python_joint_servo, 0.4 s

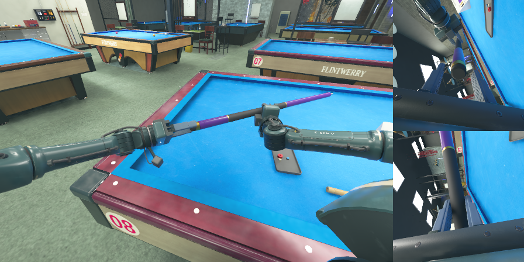R joints 60 81 -81 113 -13 -68 12, 527 -511 238, 81 -57 -11, -13 1 -99, 25. L joints 88 3 -116 61 42 40 103, 529 -200 243, 0 -100 -2, 63 1 -78, 51. Torso joints 372. Base. Head -24 36. Camera 109 -36 554, 74 -33 -59, -41 -91 0
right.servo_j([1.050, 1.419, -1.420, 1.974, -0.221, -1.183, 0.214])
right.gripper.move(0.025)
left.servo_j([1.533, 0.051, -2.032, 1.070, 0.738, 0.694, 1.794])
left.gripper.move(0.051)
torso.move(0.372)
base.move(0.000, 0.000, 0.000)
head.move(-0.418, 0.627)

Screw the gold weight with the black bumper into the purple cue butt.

right.servo_j([1.031, 1.413, -1.424, 1.968, -0.288, -1.197, 0.286])
right.gripper.move(0.001)
left.servo_j([1.558, 0.039, -2.081, 1.071, 0.815, 0.716, 2.156])
left.gripper.move(0.000)
head.move(-0.416, 0.627)
